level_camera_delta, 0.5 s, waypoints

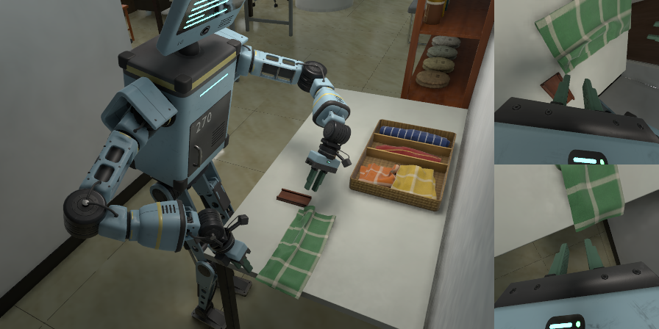R -75 953 771, 36 93 9, 77 -24 -59, 31. L 163 921 1078, -44 82 -37, -77 -55 -32, 25. Base. Camera 1825, -4 60 80, 100 7 0

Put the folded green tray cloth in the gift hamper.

R495496479536521504503 L511464524486519478503 B500500500
